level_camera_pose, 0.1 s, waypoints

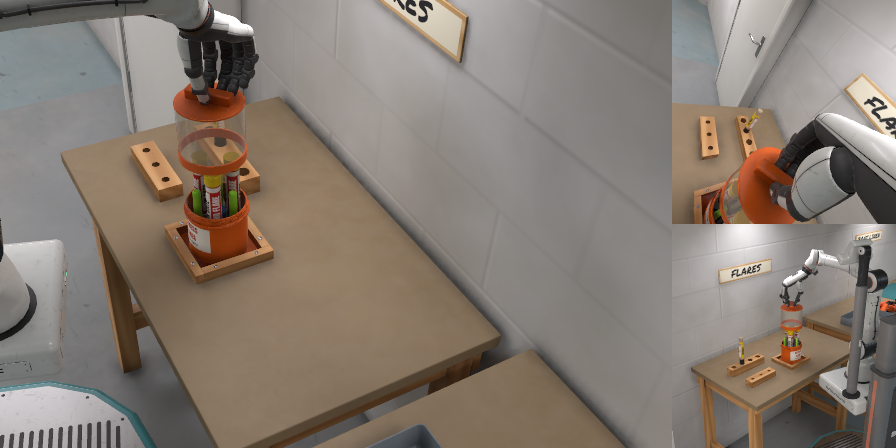R -193 812 1314, 1 100 0, 28 0 96, 18, tips 22 49 175, 30 89 178, 5 89 178, -17 88 173, -39 88 155. Camera 1192, 3 65 76, 100 -5 0
R452703579501600500528500596018t500500500i500500500m500500500r500500500l500500500

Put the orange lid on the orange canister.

R452717578501600500528500596005t499520493i499487496m500494498r500497499l500501500
